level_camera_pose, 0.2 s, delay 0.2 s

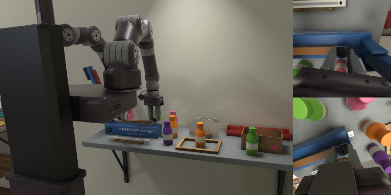R 20 371 1277, 0 100 0, 82 0 -57, 32. L -174 372 1358, 1 100 0, -82 1 57, 32. Base. Camera 472, -1 20 98, 100 6 0
R505593569500600500582500443032 L457593590501600500418501557032 B500500500

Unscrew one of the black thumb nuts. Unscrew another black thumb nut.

R505593569500600500554500416019 L457593589501600499447501584019
